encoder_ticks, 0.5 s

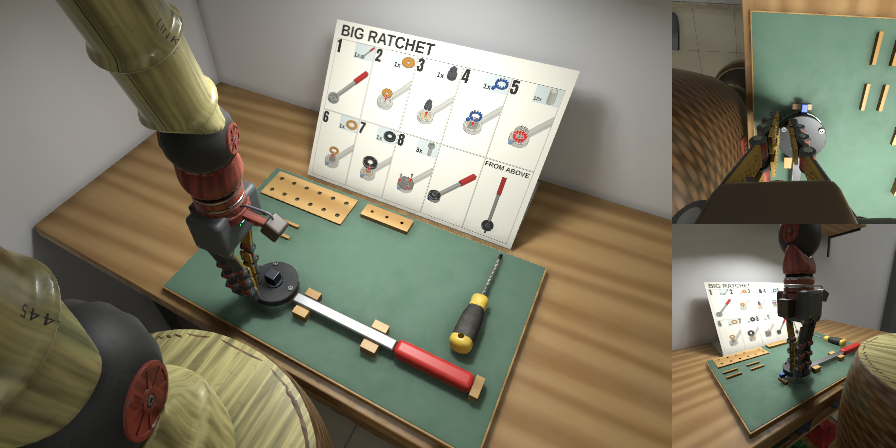R joints -20 -9 41 131 0 17 -73, 296 98 66, -1 0 -100, 100 5 -1, 14. Torso joints 258. Camera 18 -244 654, 56 35 -75, 47 -88 -6
1818,1951,2513,3534,2049,2246,1221,14,258

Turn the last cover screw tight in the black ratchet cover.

1822,1943,2516,3544,2048,2241,457,14,258
